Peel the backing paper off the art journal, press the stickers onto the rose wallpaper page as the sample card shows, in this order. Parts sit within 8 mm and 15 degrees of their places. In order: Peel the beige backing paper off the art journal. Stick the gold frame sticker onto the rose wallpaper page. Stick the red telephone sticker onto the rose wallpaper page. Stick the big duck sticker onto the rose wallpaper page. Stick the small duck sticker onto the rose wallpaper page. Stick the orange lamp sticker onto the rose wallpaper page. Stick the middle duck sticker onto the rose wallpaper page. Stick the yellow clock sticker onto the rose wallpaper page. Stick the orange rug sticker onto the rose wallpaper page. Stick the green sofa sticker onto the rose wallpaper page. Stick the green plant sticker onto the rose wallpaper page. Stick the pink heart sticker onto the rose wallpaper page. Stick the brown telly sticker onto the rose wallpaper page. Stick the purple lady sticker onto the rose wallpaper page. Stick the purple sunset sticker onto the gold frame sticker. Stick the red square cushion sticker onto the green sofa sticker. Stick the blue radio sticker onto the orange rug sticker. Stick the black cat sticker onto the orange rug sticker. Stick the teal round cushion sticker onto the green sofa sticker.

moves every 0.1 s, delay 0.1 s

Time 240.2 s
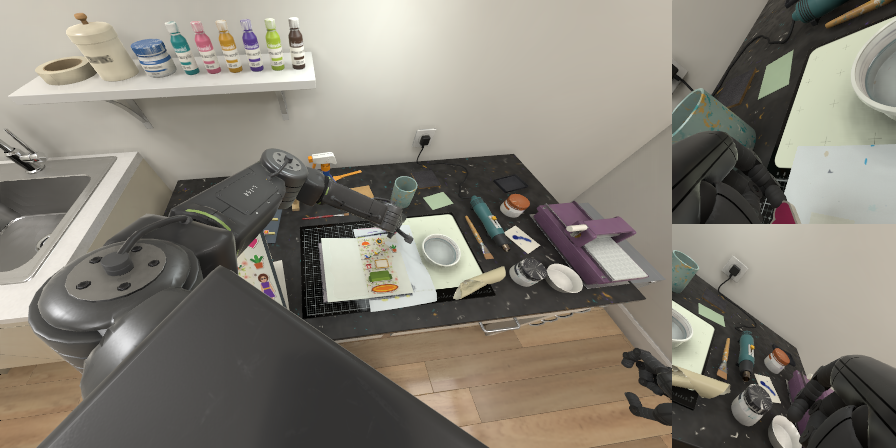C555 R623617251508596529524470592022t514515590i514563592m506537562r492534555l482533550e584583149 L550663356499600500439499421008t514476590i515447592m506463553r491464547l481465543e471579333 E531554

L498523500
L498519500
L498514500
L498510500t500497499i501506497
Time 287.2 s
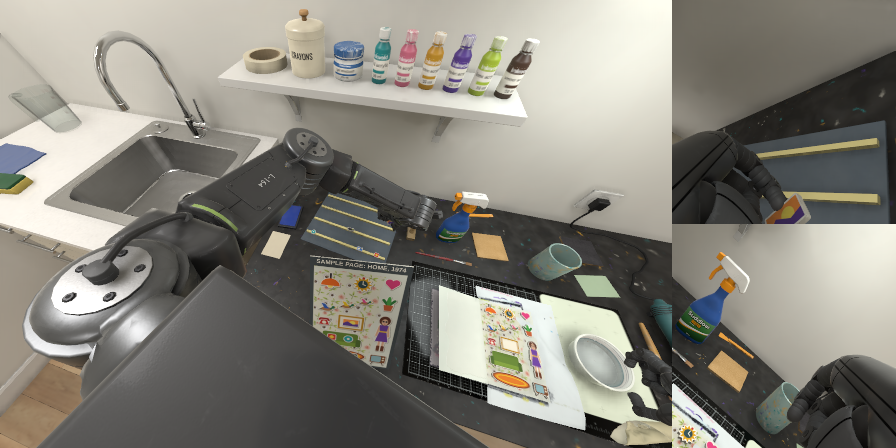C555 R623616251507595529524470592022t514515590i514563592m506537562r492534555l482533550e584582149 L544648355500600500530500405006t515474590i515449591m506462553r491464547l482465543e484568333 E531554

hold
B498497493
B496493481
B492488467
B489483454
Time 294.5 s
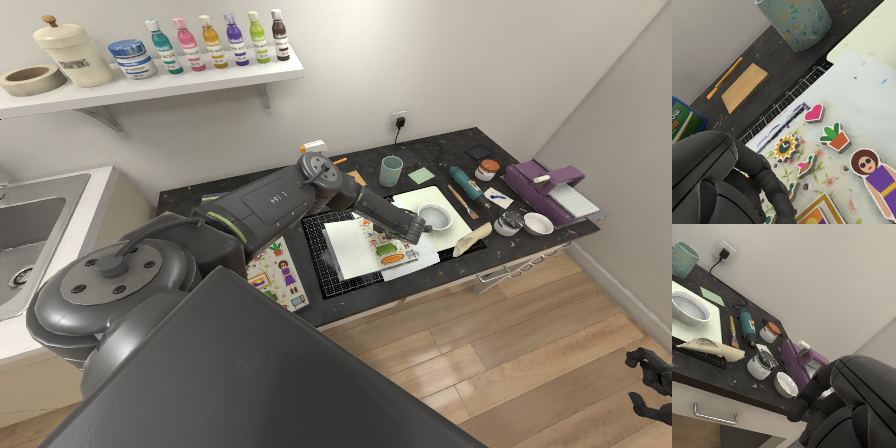C555 R623615251507595529524470592022t514515590i514563592m506537562r492534555l482533550e584582149 L542661355500600500530500405000t515466590i517457590m505464558r491466552l483467547e486573330 E531554

L479475494500505500500t499512501i498486501r500500502l500500502e481472515
L478486494499505500500r500500502
L482494495499505500500l500500501
L488498496t500501500i499499500l500500501
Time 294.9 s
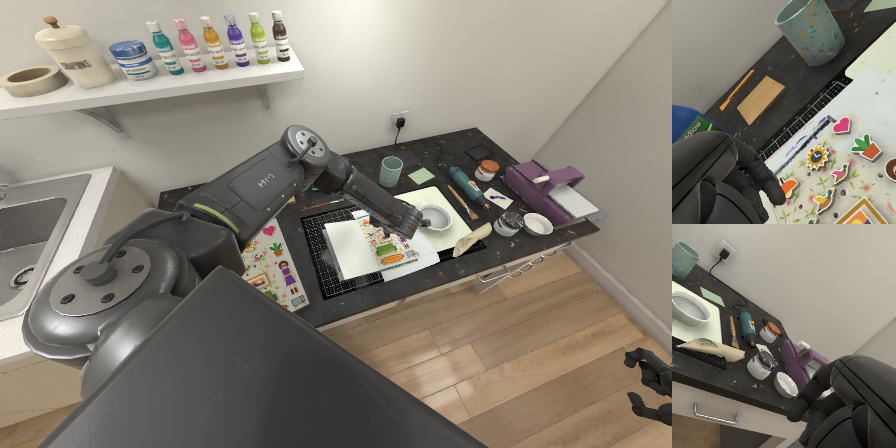C555 R623616251507595529524470592022t514515590i514563592m506537562r492534555l482533550e584582149 L537654354501600501526500403012t514478591i515443591m505464562r491467554l482467549e481567334 E531554

hold
hold
hold
hold
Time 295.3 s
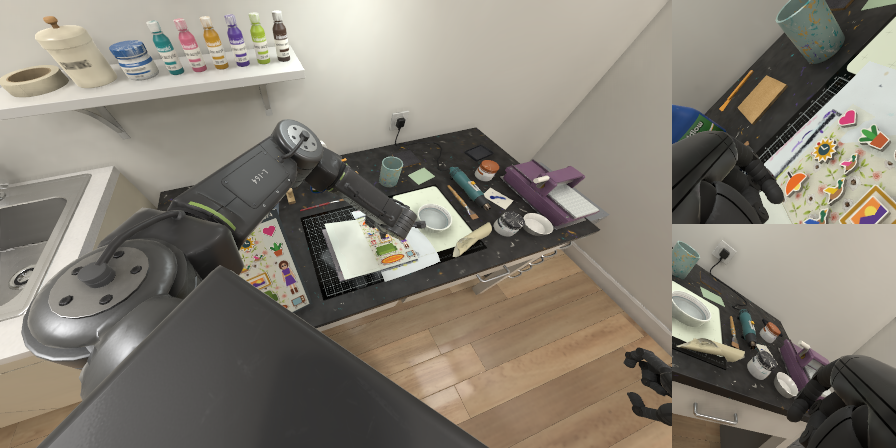C555 R623616251507595529524470592022t514515590i514563592m506537562r492534555l482533550e584582149 L535653353500600500523500403014t514479591i514442591m505464562r491467555l482467550e478566335 E531554

hold
B500501501
B504508510
B510520526
B516534542
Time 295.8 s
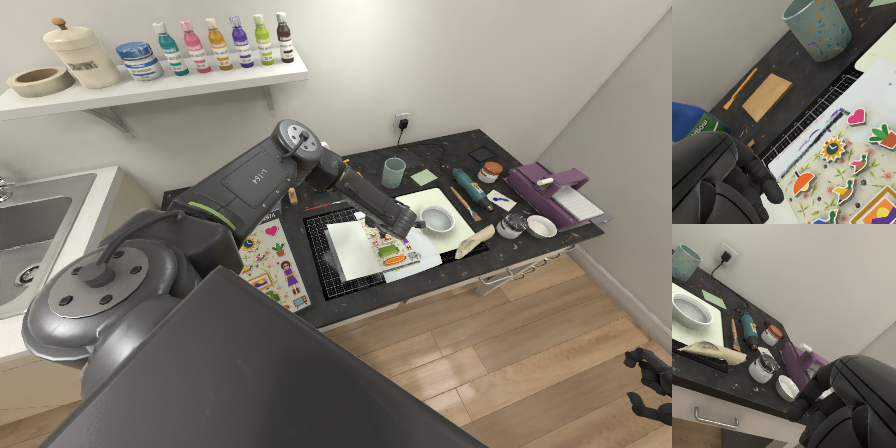C555 R622616251507595529525470592022t514515590i514563592m506537562r492534555l482533550e583582149 L534653354500600500523500403014t514479591i514442591m505464562r491467555l482467550e479566336 E531554

B521544555
B523550562
B522550562
B520544555
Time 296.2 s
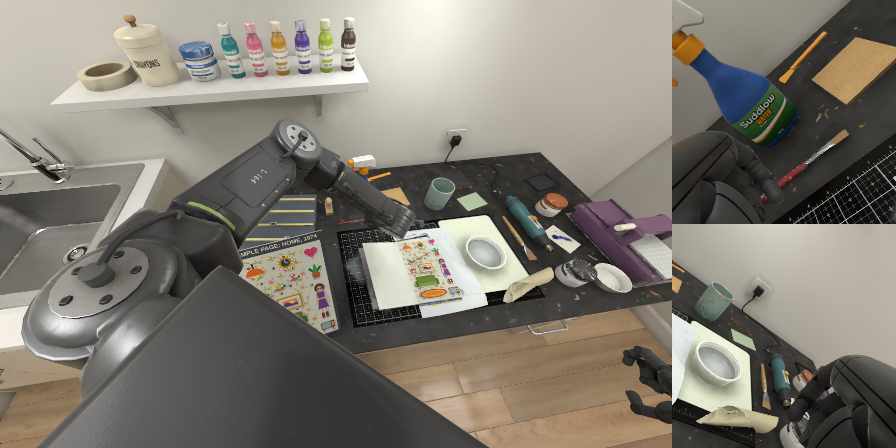C555 R622615251508596528524471593022t514515590i514563592m506537562r492534555l482533550e584582143 L534654353500600499523499403014t514479591i514442591m505464562r491467555l482467550e482566332 E531554

B516534543
B510520526
hold
hold
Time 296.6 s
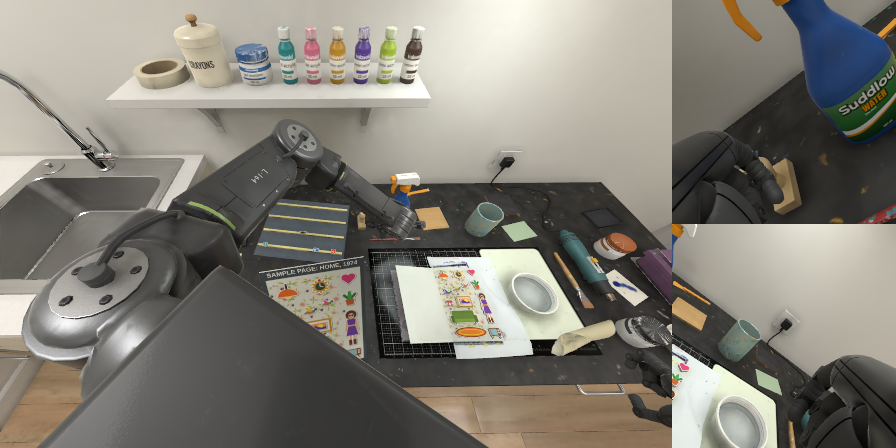C555 R623615249508596528524471592022t514515590i514563592m506537562r492534555l482533550e585582146 L536654351501600499523499403014t514479591i514442591m505464562r491467555l482467550e480565333 E532554

hold
hold
hold
hold
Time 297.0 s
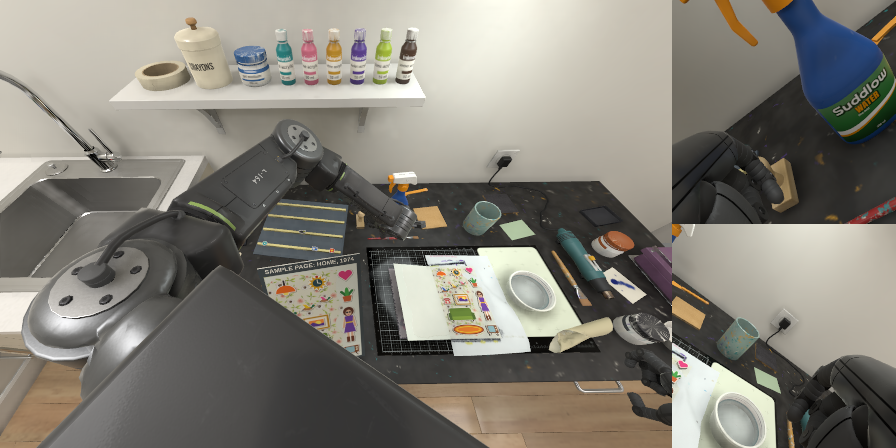C555 R623616251507595529524470592022t514515590i514563592m506537562r492534555l482533550e584582149 L535653353500600500523500403014t514479591i514442591m505464562r491467555l482467550e478566336 E531554

hold
hold
L494499498500502500500
L487499497500504500500
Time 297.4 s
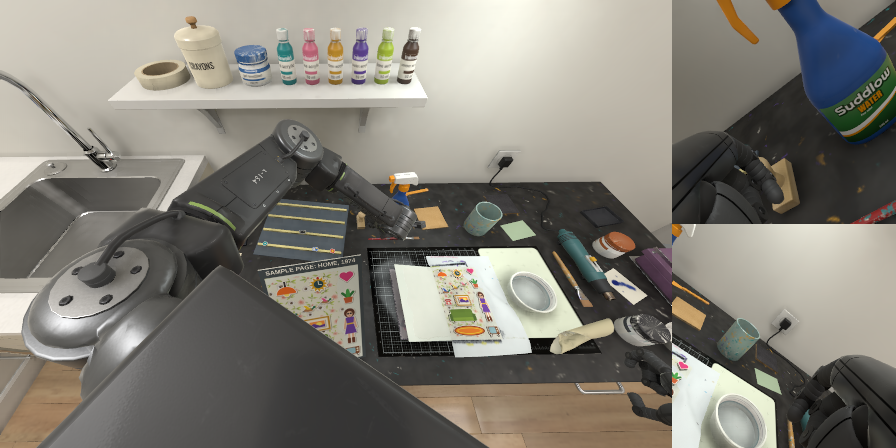C555 R623616251508595529524470592022t514515590i514563592m506537562r492534555l482533550e584582149 L535653353500600500523500403014t514479591i514442591m505464562r491467555l482467550e478566335 E531554

L475499495500508500500
L464499492500512500500
L451502488500515500500
L442504484500516500500e449489508
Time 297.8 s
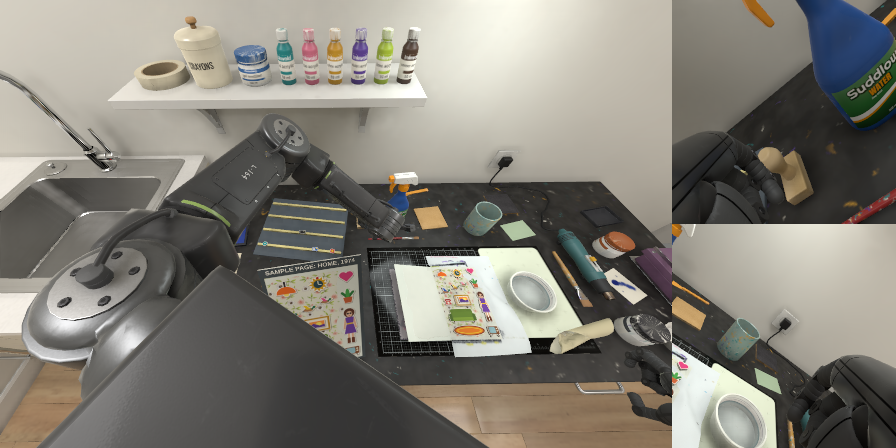C555 R623616251507595529524470592022t514515590i514563592m506537562r492534555l482533550e584582148 L527653351500600500514500401014t514479591i514442591m505464562r491467555l482467550e472564337 E531554

L437507481500516500500e445494504
L438509480499515500500e437503499
L445510481499513500500e436511494
L453509483499511500500e441517489
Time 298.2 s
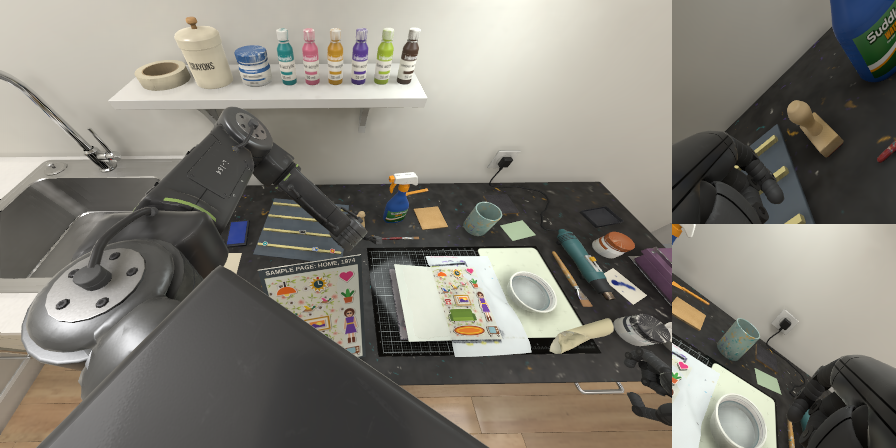C555 R623616251507595529524470592022t514515590i514563592m506537562r492534555l482533550e584582149 L508656346500600500497500400014t514479591i514442591m505464562r491467555l482467550e455562339 E531554

L464507487500508500500e452513489
L475505491e467509491
L485503495e481506494
L493501497500501500500
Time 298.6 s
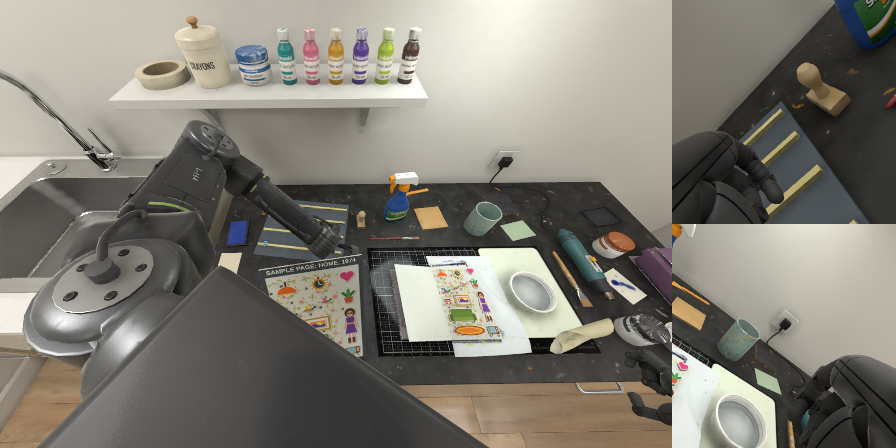C555 R623616251508595529524470592022t514515590i514563592m506537562r492534555l482533550e585582149 L497658342500600500488500401014t514479591i514442591m505464562r491467555l482467550e438567335 E531554

L497500499
hold
hold
L499505500
L499512500
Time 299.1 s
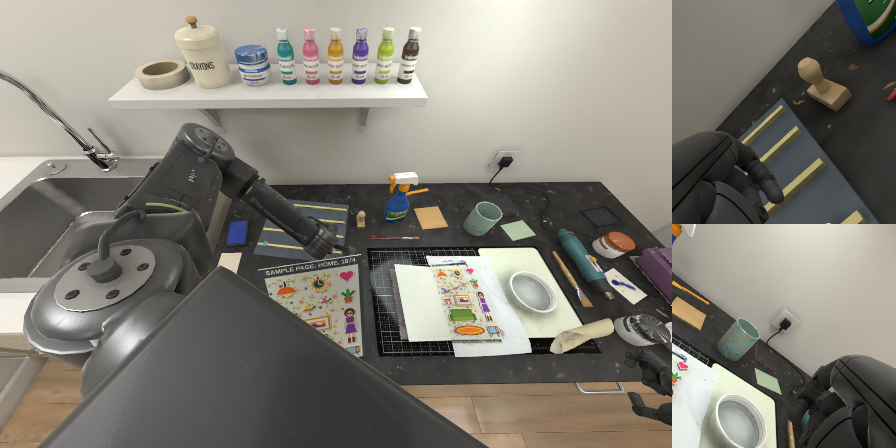C555 R623615251508595529524470592022t514515590i514563592m506537562r492534555l482533550e585582149 L496658342500600500487500401014t514479591i514442591m505464562r491467555l482467550e436567335 E531554

L499521501
L499527501e503523494
L499528501e503523494
L499526500e504519495
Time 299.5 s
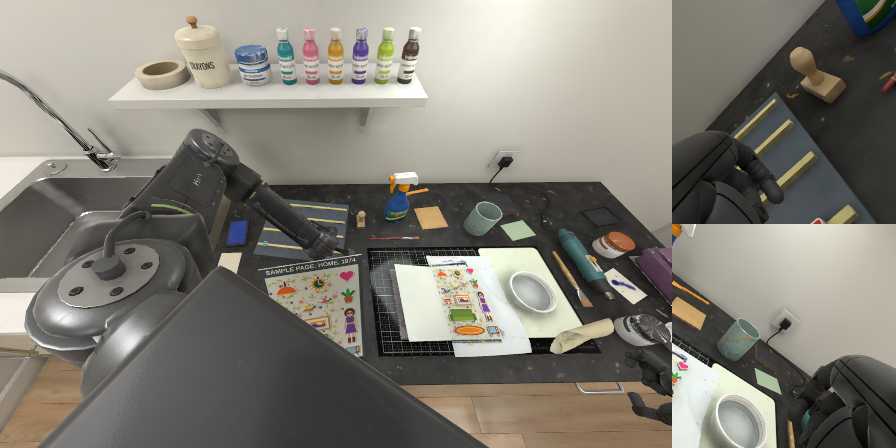C555 R623616251508596529524470592022t514515590i514563592m506537562r492534555l482533550e585582149 L496663342500600500487500401014t514479591i514442591m505464562r491467555l482467550e438571334 E531554

L499520499
L499514499
L499508499
hold
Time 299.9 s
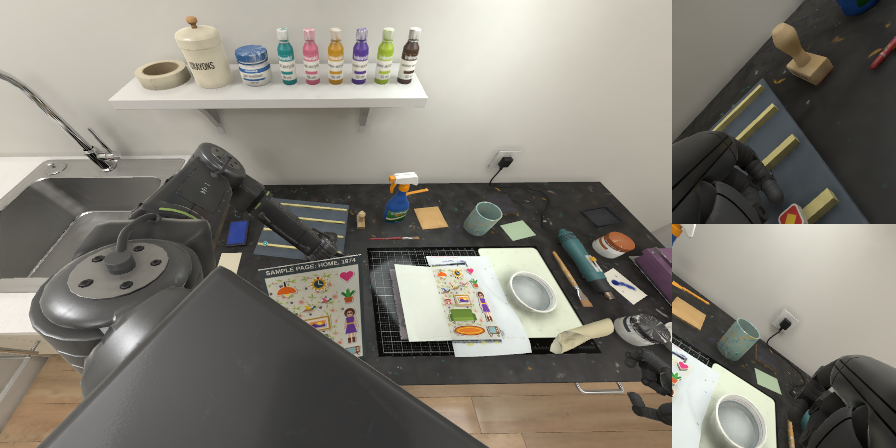C555 R623616251508596529524470592022t514515590i514563592m506537562r492534555l482533550e585582149 L496671342500600500488500401014t514479591i514442591m505464562r491467555l482467550e439577333 E531554

hold
Lt500497500i500503500
Lt501495500i501505500
hold
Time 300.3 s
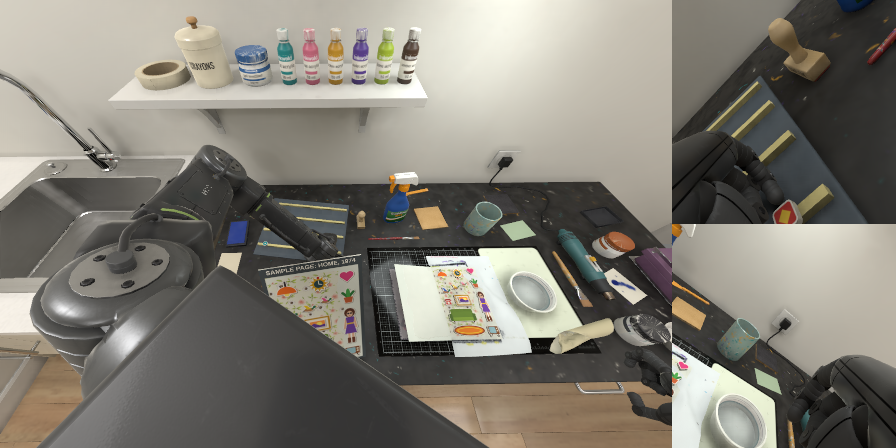C555 R623616251508595529524470592022t514515590i514563592m506537562r492534555l482533550e585582149 L496672342500600500487500401012t514478591i514443592m505464562r491467555l482467550e439577333 E531554

L500500500t500497500i500505500
Lt499501500i500505500
Lt499504500i500505500
Lt500501499i500501499
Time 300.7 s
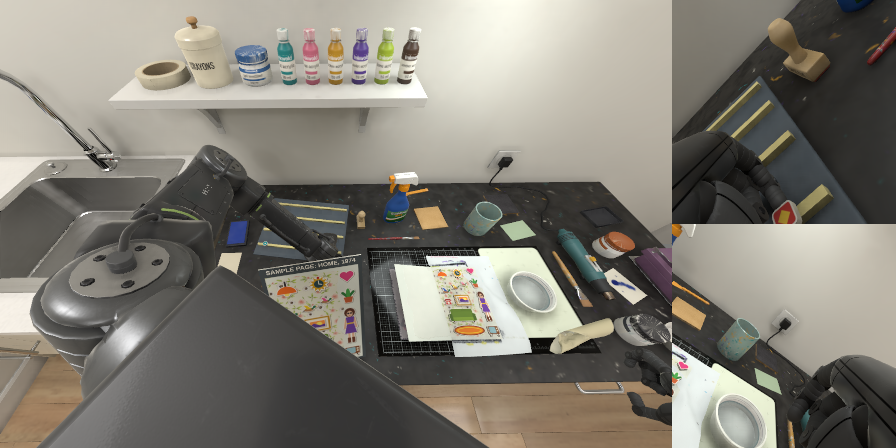C555 R623616251508595529524470592022t514515590i514563592m506537562r492534555l482533550e585582149 L496672342500600500488500401007t514476591i515449592m505464562r491467555l482467550e439577333 E531554

Lt501497498i501503498r500499499
Lt501494498i501505497m500500497r500500498l500500498
Lt501494498r500500497l501500498
L499499499t500494498i501507497
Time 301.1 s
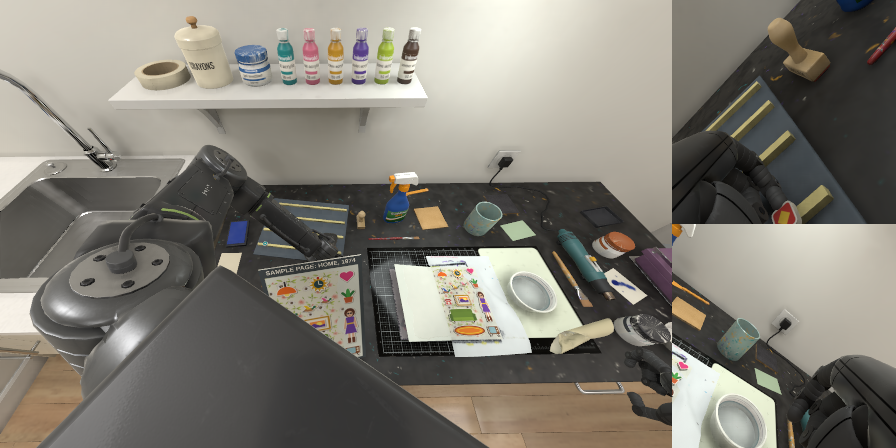C555 R623616251508595529524470592022t514515590i514563592m506537562r492534555l482533550e585582149 L496672342500600500487500401005t515475590i515450591m505464560r492467553l482467548e439577333 E531554

Lm500500497r500500498l501500498
Lr500500498
Lm500500497r500500498l500500498
Lt501494498m500500497r500500498l500500498
Lr500500498
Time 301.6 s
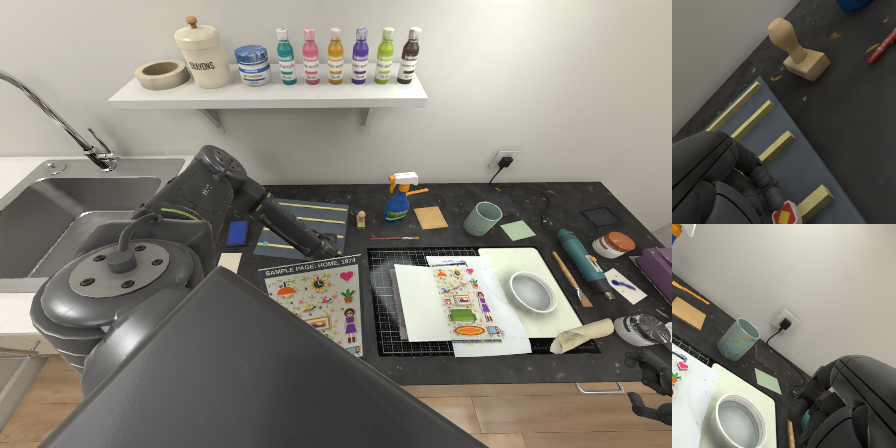C555 R623616251508596529524470592022t514515590i514563592m506537562r492534555l482533550e585582149 L496672342500600500488500401005t514474590i515450591m505464557r492467551l482467546e439577333 E531554

L499498499
L499494499m500499498r500499498l500499498
L500487499
L501474500
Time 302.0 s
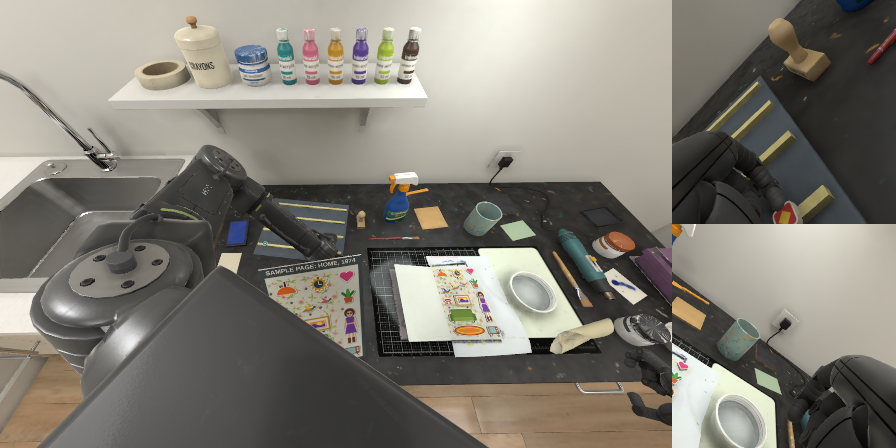C555 R623616251508596529524470592022t514515590i514563592m506537562r492534555l482533550e585582149 L496672342500600500487500401005t515474590i515450591m505463554r492467549l482467544e439577333 E531554

L504464502e492480504
L518459506500495500500e505480508
L534461511500490500500r500499499l500499499e525486510
L550469516500484500500e545496510
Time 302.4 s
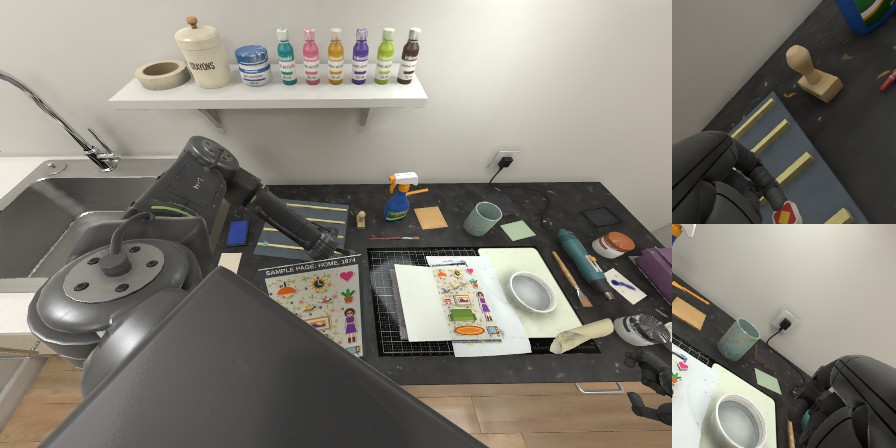C555 R623616251508595529524470592022t514515590i514563592m506537562r492534555l482533550e585582149 L499661343500600500490500401005t515474590i515450591m505463553r492466548l482466543e440571335 E531554

L561479519500480500500e563498509
L565487518500478500500e578493507
L564492516500478500500r499499500e585488502
L557494513500479500500e581486496
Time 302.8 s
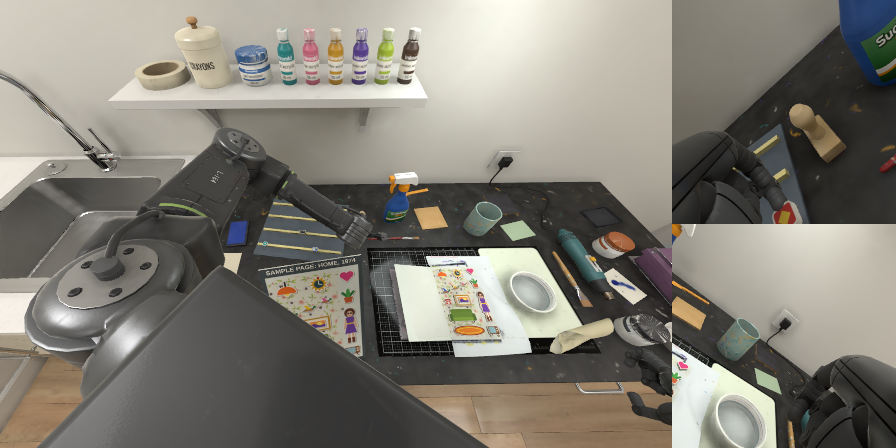C555 R623616251508596529524470592022t514515590i514563592m506537562r492534555l482533550e585582149 L518654349500600500511500401005t515474590i515450591m505463553r492465547l482465542e461569337 E531554

L548496511500482500500e568485492
L535497508501486500500e552491490
L523498505501491499500e535494492
L513498503
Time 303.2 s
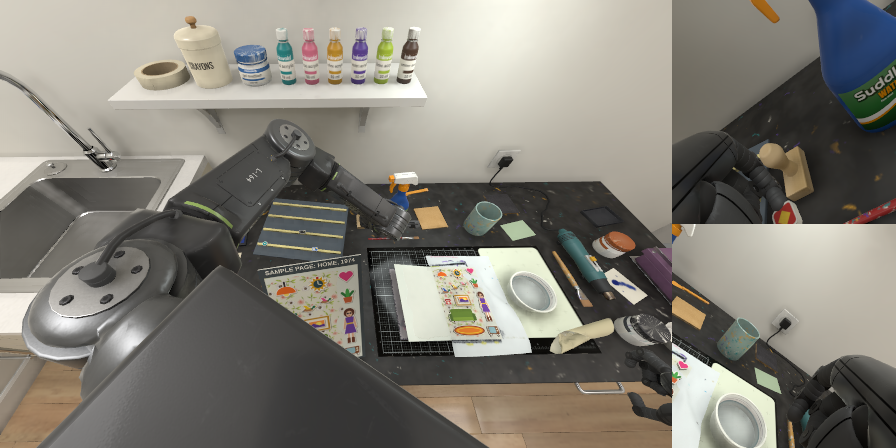C555 R623616251507596529524470592022t514515590i514563592m506537562r492534555l482533550e584582149 L532653353500600500530500405005t515474590i515450591m505463553r491464547l482465542e479565335 E531554

hold
L501499500500499500500
hold
hold
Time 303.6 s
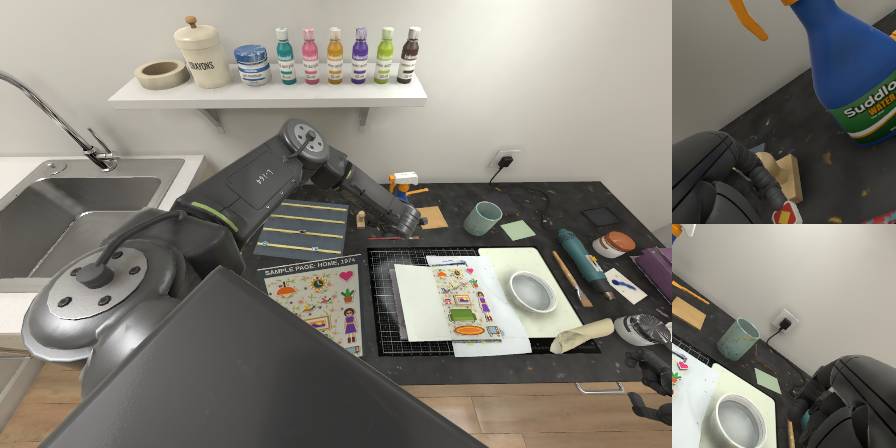C555 R623615251508595529524470592022t514515590i514563592m506537562r492534555l482533550e584582149 L535653353500600500533500406005t515474590i515450591m505463553r491464547l482465542e481565334 E531554

hold
hold
hold
L498500500
L498500501
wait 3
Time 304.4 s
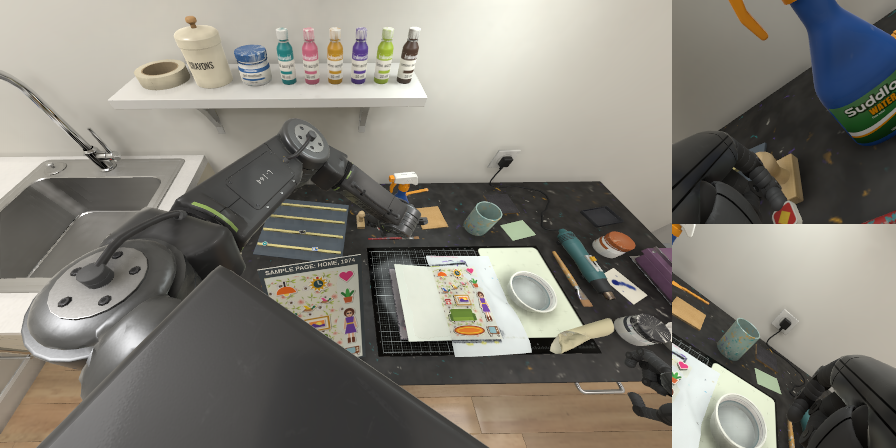C555 R623615251507595529524470592022t514515590i514563592m506537562r492534555l482533550e584582149 L535653353500600500533500406005t515474590i515450591m505463553r491464547l482465542e481565334 E531554

B499499499
B495493492
B488483478
B479471463
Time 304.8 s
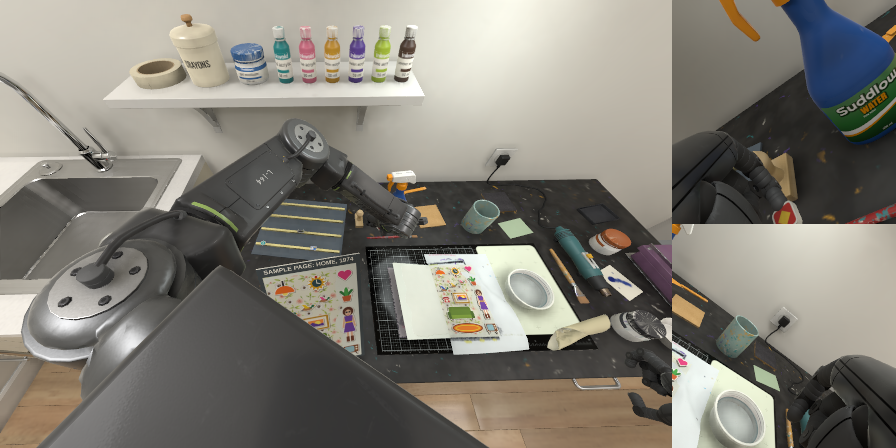C555 R623615250508596528524471593022t514515590i514563592m506537562r492534555l482533550e585582146 L535654352500600499533499406005t515474590i515450591m505463553r491464547l482465542e482565332 E531554

B471462451
B466456444
B465453440
B466455441
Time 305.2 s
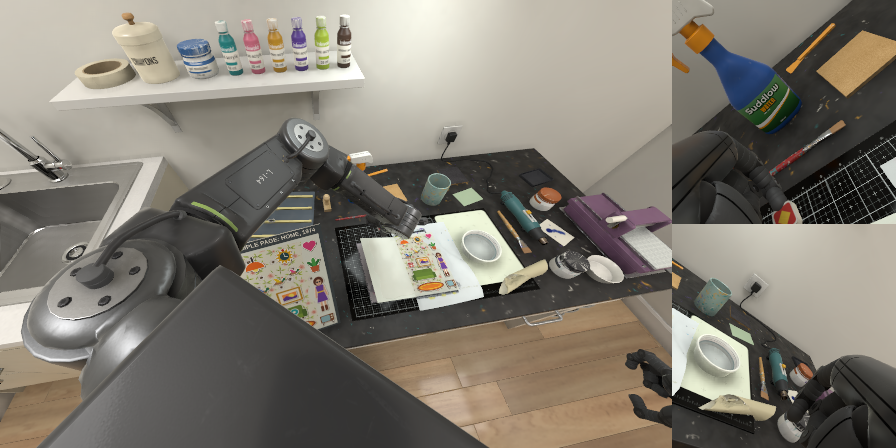C555 R622616250507595529524470592022t514515590i514563592m506537562r492534555l482533550e583582149 L535653353500600500533500406005t515474590i515450591m505463553r491464547l482465542e481565335 E531554

B469460448
B475468458
B484478472
B493490487
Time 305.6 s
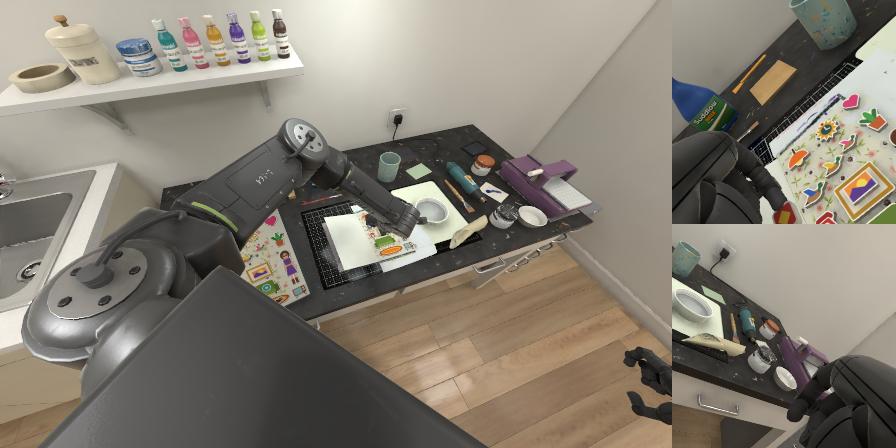C555 R622616252507595529524470592022t514515590i514563592m506537562r492534555l482533550e584582151 L534653355500600500533500406005t515474590i515450591m505463553r491464547l482465542e480565336 E531554

hold
hold
hold
hold
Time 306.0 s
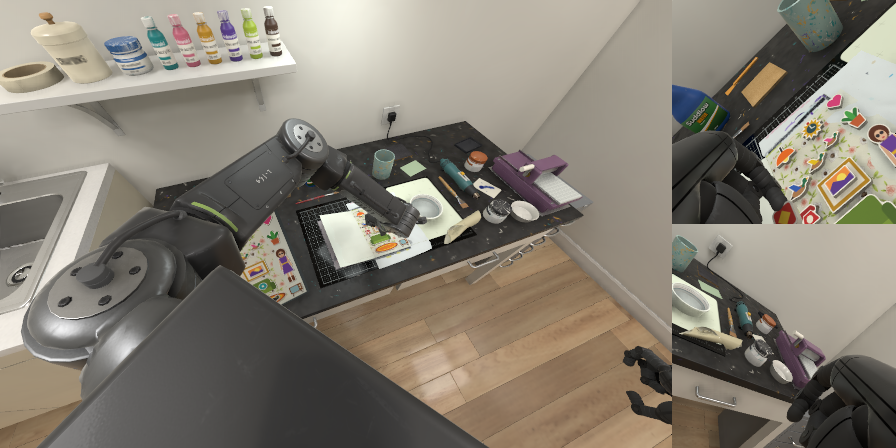C555 R623615251508596528524471592022t514515590i514563592m506537562r492534555l482533550e585582148 L535654353500600500533499406005t515474590i515450591m505463553r491464547l482465542e481565333 E531554

hold
hold
hold
hold
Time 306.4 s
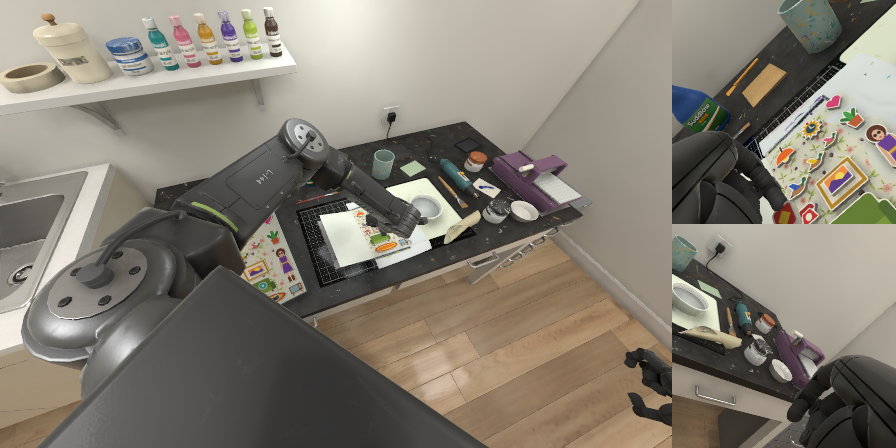C555 R623616251507595529524470592022t514515590i514563592m506537562r492534555l482533550e584582149 L535653354500600500533500406005t515474590i515450591m505463553r491464547l482465542e481565335 E531554

L498504500
L499510500
L498519500
L498527502
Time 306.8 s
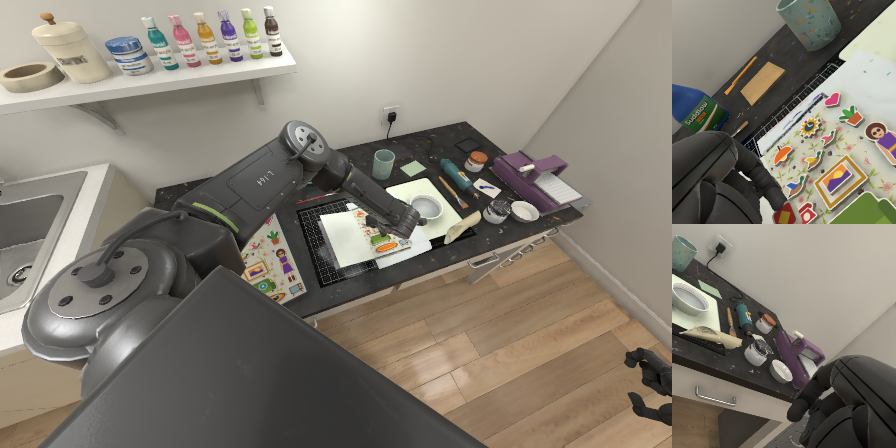C555 R623615251508595529524470592022t514515590i514563592m506537562r492534555l482533550e584582149 L535656354500600500533500406005t515474590i515450591m505463553r491464547l482465542e482567334 E531554

L498531502
L497531502
L498526501t499494497
L498521501e507514492
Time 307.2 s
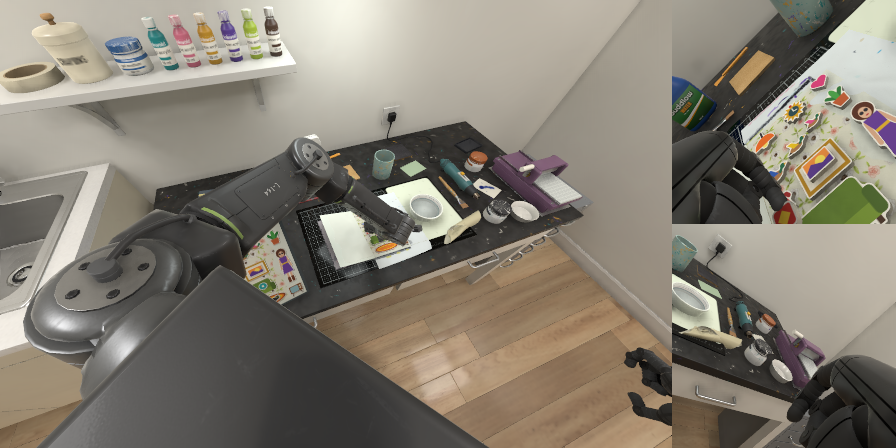C555 R623615251508596529524470592022t514515590i514563592m506537562r492534555l482533550e584582148 L534666354500600500533500406005t514474590i515450591m505463553r491464547l482465542e484574331 E531554

L499516500e506510494
L498512500t501496498i501505498e505507495
Lt501499500i501502500
Lt501501500i500499500
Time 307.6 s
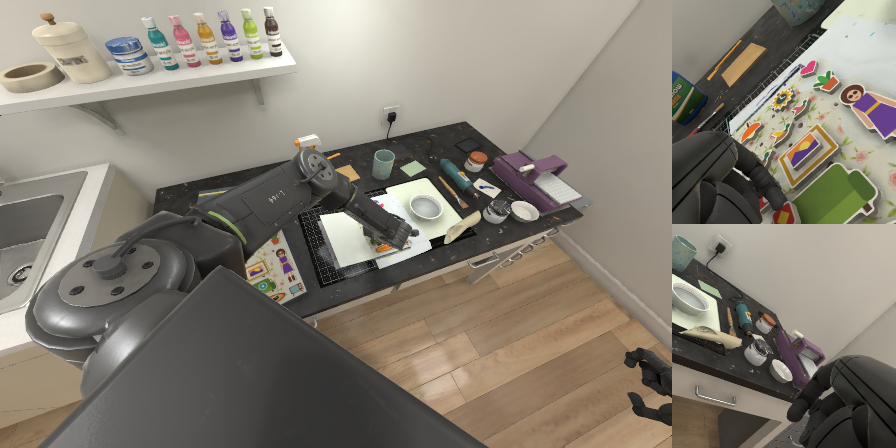C555 R623616251507595529524470592022t514515590i514563592m506537562r492534555l482533550e584582149 L534670354500600500533500406005t514474590i515450592m505463553r491464547l482465542e485577329 E531554

L499501500t500502500
Lt499502499i499498499
Lt499503500i499498500
Lt499504500i499496500
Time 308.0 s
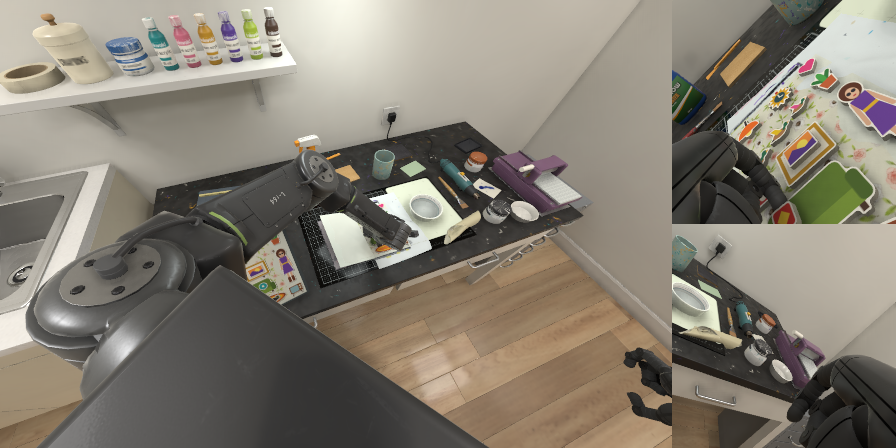C555 R623616251507595529524470592022t514515590i514563592m506537562r492534555l482533550e584582149 L534671355500600500533500406009t513477590i515448591m505463553r491464547l482465542e485577329 E531554

Lt500502500
Lt501500500i499497500
Li500498500
L499499500t500499500
L499496500
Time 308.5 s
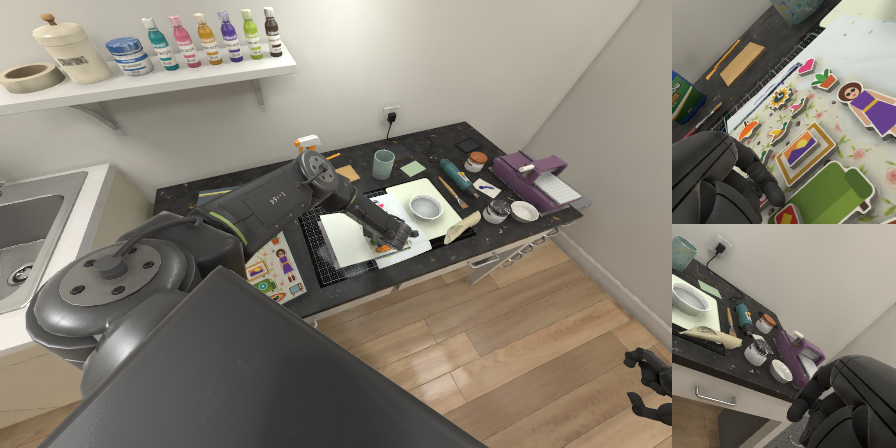C555 R623616251507595529524470592022t514515590i514563592m506537562r492534555l482533550e584582149 L534671355500600500533500406012t514478590i515444591m505463553r491464547l482465542e485577329 E531554

L499492499t501498501i500501501m500501510r501502509l501502508
L498491499t501496501i500504501
L499492499r500501507
L499495500t500496500i500505500
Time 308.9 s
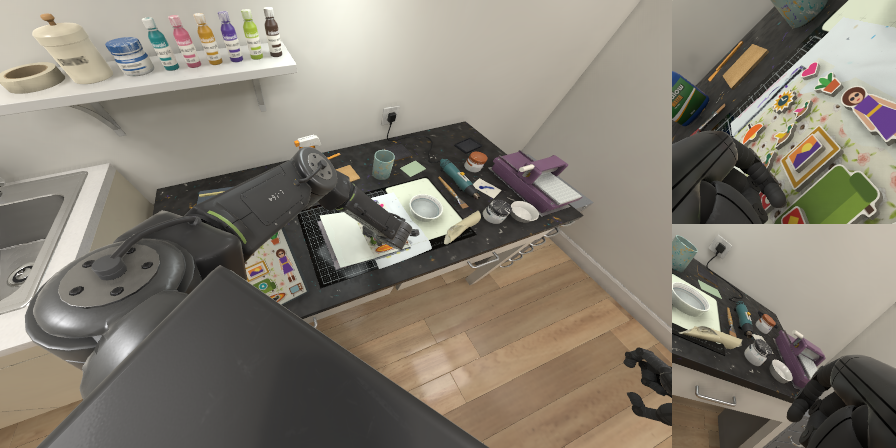C555 R623616251507595529524470592022t514515590i514563592m506537562r492534555l482533550e584582149 L534669354500600500533500406007t515475591i515447592m505464562r492466555l482467550e485575330 E531554

L499498500i501506500
Li501506500
L499501500t500498500i501506500
L499503500t500498500i501506499
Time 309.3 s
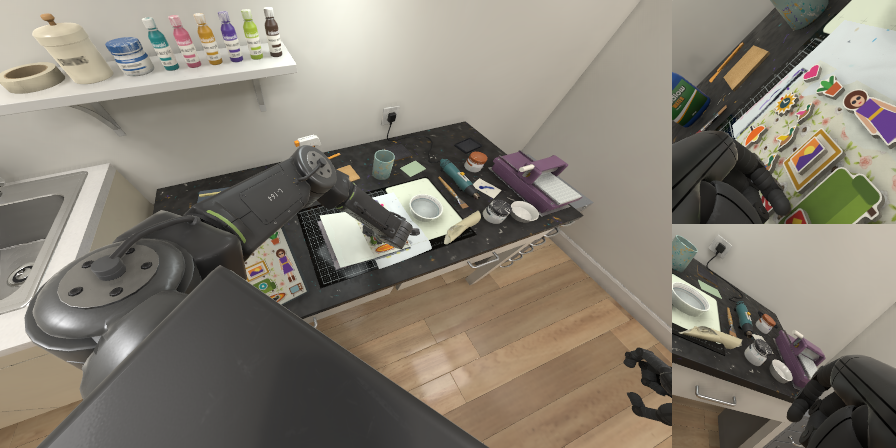C555 R623616251507595529524470592022t514515590i514563592m506537562r492534555l482533550e584582149 L534668354500600500533500406002t514473591i516453592m505464563r491466556l482467550e484575330 E531554

L499505499t500497500
L499507499t500496499
L499507499t500495500
Lt500496500
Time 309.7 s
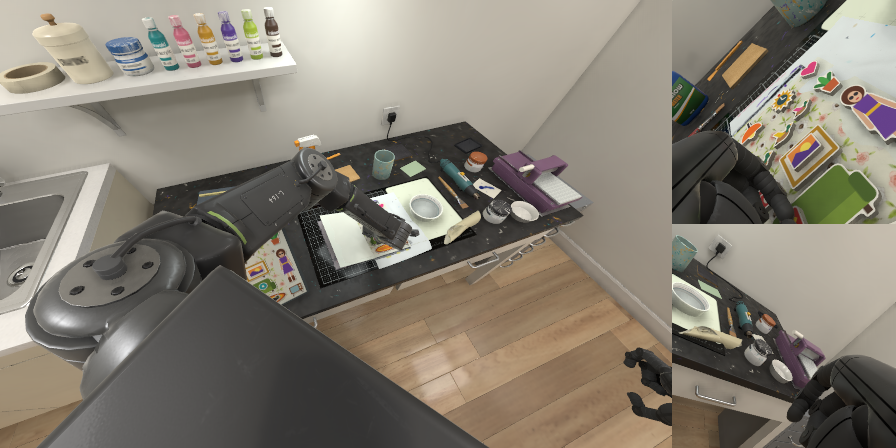C555 R623616251508595529524470592022t514515590i514563592m506537562r492534555l482533550e584582149 L534670355500600500533500406000t514469590i516458591m505464563r491466556l482467550e485577330 E531554

Lt500496501
hold
Lt500496500
Lt501499499i500501500m500500499
Lt501497498i500504498m500500498r500500498l500500498
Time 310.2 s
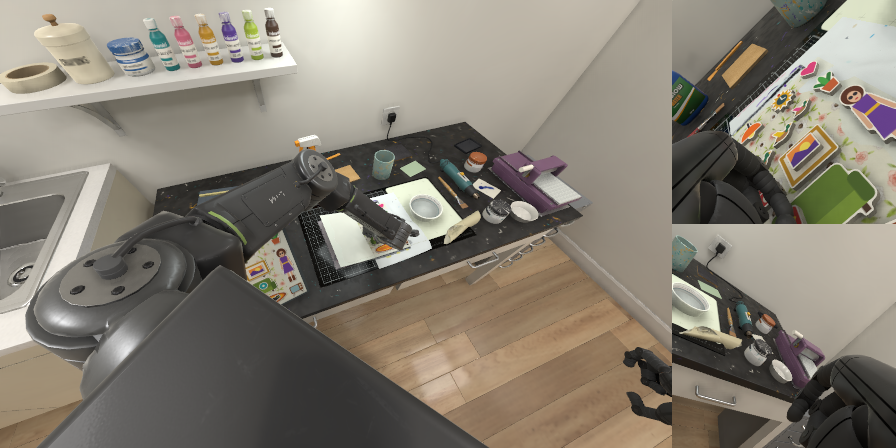C555 R623616251508595529524470592022t514515590i514563592m506537562r492534555l482533550e585582149 L535670355500600500533500406000t514466590i516457591m505464563r491466556l482467550e485577330 E531554

Lt501495497i501506497m500500497
L498500499m500500497r500500497
L498495499m500500497l501500498
L498485499m500500497r500500498
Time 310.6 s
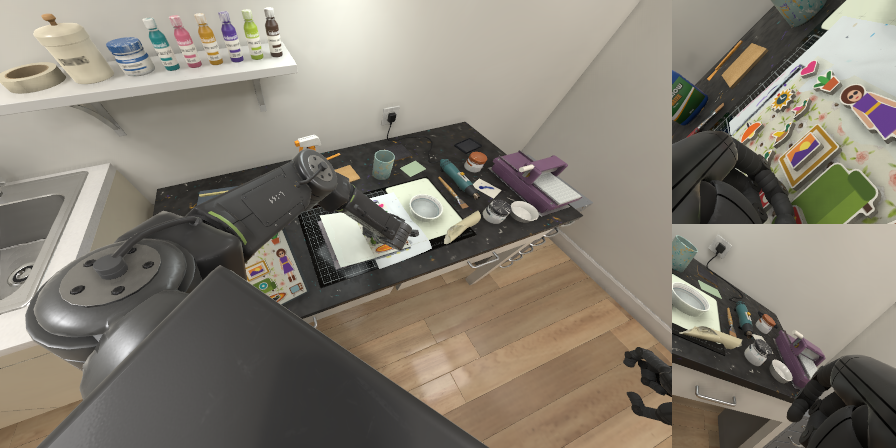C555 R623616251508595529524470592022t514515590i514563592m506537562r492534555l482533550e585582149 L534670355500600500533500406000t515466589i517458590m505464559r491466553l482467548e485577330 E531554

L497474500
L496463500t500499499i499501499m500501500e489473513
L495458499t500506501i498493501m500500503r500500502l500500501e489469513
L496459499500501500500t500511501i498486501m500500505r500499503l500500502e490470511
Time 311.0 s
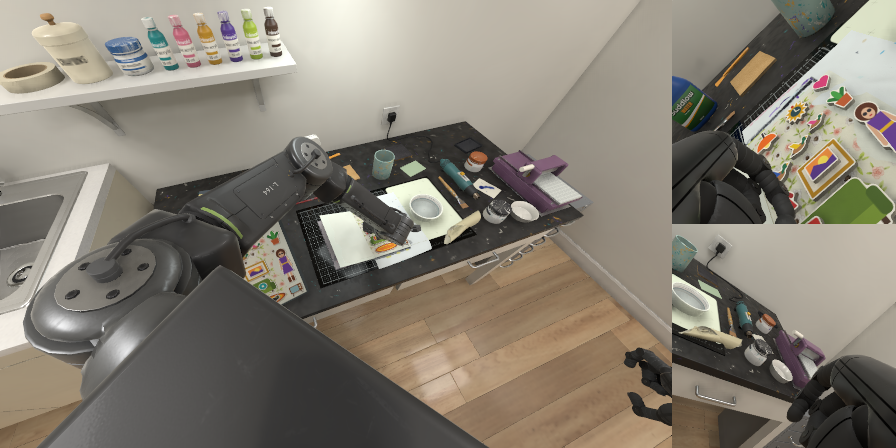C555 R623615251507595529524470592022t514515590i514563592m506537562r492534555l482533550e584582149 L534660354500600500533500406000t514467590i516457591m505464558r492466552l483467547e482569333 E531554

L497464499t500511502i498486501m500499503l500500502e492474508
L497472500t500507501m500500502r500500502e494479506
L497480499t500503500i499497500m500500501l500500501e497483504
Le500489502
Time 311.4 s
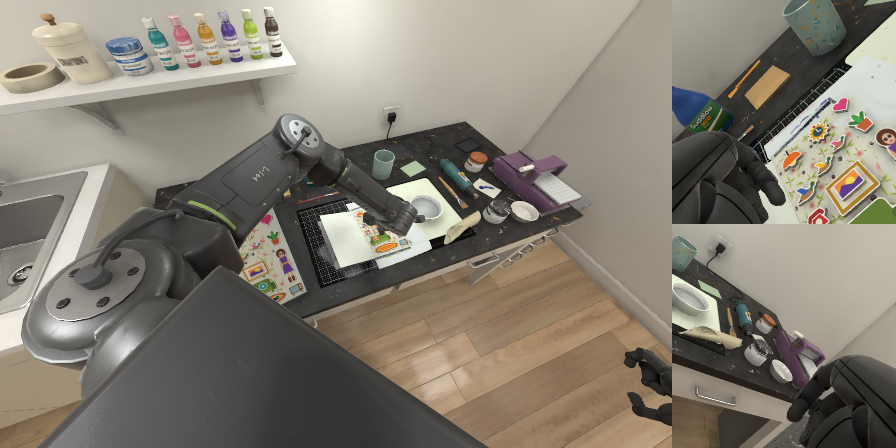C555 R623616251507595529524470592022t514515590i514563592m506537562r492534555l482533550e584582149 L533651354501600500532500405011t514477591i515443592m505464562r492466555l482467549e479563335 E531554

hold
hold
L499499500
hold
hold
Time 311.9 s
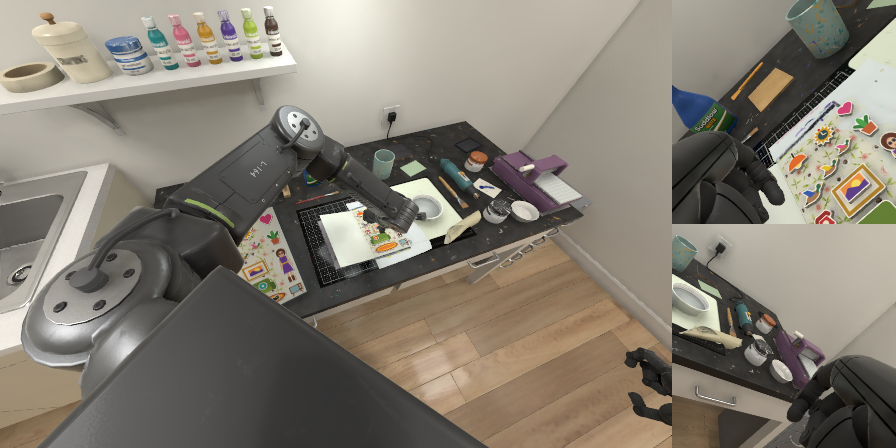C555 R623615251507595529524470592022t514515590i514563592m506537562r492534555l482533550e584582148 L533649354500600500532500405012t514478591i514443591m505464562r492466555l482467550e479560336 E531554

hold
B500501501
B504507509
B511518524
B518530541
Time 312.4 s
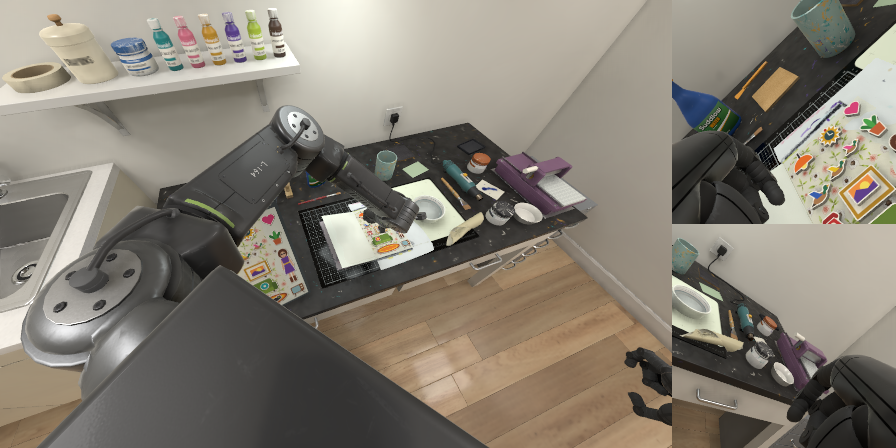C555 R622616252507595529525470592022t514515590i514563592m506537562r492534555l482533550e583582151 L532648356500600501532501405012t514478591i514443591m505464562r492466555l482467550e478560338 E531554

B524540555
B527546563
B528549566
B527547563
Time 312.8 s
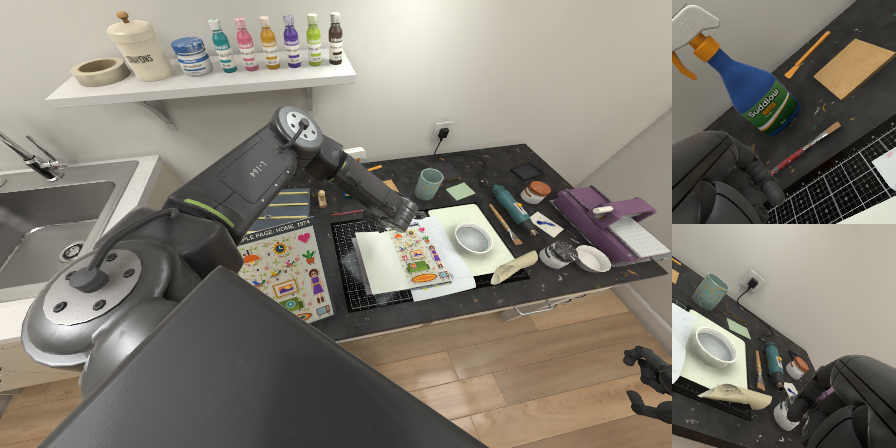C555 R622615251507596528524471592022t514515590i514563592m506537562r492534555l482533550e584582143 L532649354500600500532500405012t514478591i514443591m505464562r492466555l482467550e483560333 E531554

B524540555
L500497497500500500500 B518531543
B511519527
hold
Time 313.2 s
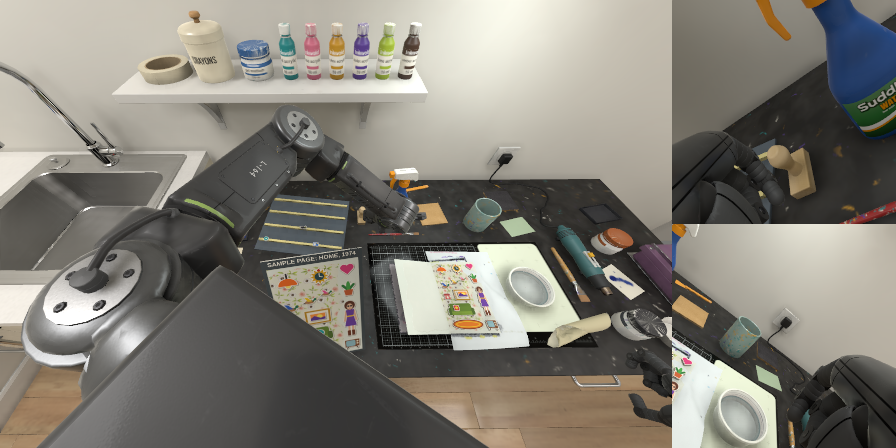C555 R623615249508596528524471593022t514515590i514563592m506537562r492534555l482533550e585582146 L533649353501600499532499405012t514478591i514443591m505464562r492466555l482467550e480560334 E531554

hold
L502498496
hold
hold
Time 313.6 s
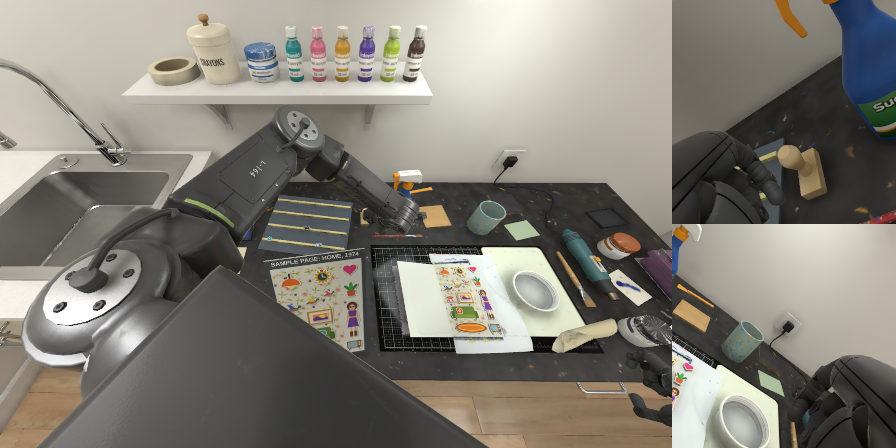C555 R623615251507595529524470592022t514515590i514563592m506537562r492534555l482533550e583582149 L533648355500600500532500405012t514478591i514443591m505464562r492466555l482467550e479560337 E531554

hold
hold
hold
L494500498500502500500
